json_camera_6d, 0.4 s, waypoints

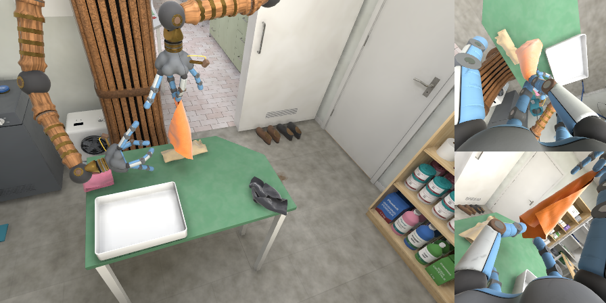R -351 -19 1138, 85 -38 37, 53 63 -57, 30, tips 0 -25 179, 146 0 158, 0 25 179, -144 0 160. L -196 -216 984, -9 71 70, 66 57 -49, 0, tips 0 10 182, 115 0 177, -1 -5 181, -123 0 175. Base. Camera 1860, 9 -70 -70
{"right": {"position": [-0.351, -0.019, 1.138], "rotation": [0.013, -0.676, -0.737, 0.530, 0.630, -0.568], "gripper": 0.030, "thumb": [0.000, -0.025, 0.179], "index": [0.146, 0.000, 0.158], "middle": [0.000, 0.025, 0.179], "ring": [-0.144, 0.000, 0.160]}, "left": {"position": [-0.196, -0.216, 0.984], "rotation": [0.748, -0.415, 0.518, 0.657, 0.574, -0.488], "gripper": 0.000, "thumb": [0.000, 0.010, 0.182], "index": [0.115, 0.000, 0.177], "middle": [-0.001, -0.005, 0.181], "ring": [-0.123, 0.000, 0.175]}, "base": [0.000, 0.000, 0.000]}

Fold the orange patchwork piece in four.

{"right": {"position": [-0.349, -0.020, 1.131], "rotation": [0.009, -0.669, -0.743, 0.530, 0.633, -0.564], "gripper": 0.030, "thumb": [0.000, -0.025, 0.179], "index": [0.146, 0.000, 0.157], "middle": [0.000, 0.025, 0.179], "ring": [-0.147, 0.000, 0.156]}, "left": {"position": [-0.198, -0.220, 0.989], "rotation": [0.572, -0.539, 0.618, 0.815, 0.461, -0.352], "gripper": 0.000, "thumb": [0.000, -0.013, 0.169], "index": [0.115, 0.000, 0.177], "middle": [0.000, 0.023, 0.164], "ring": [-0.129, 0.000, 0.171]}, "base": [0.000, 0.000, 0.000]}
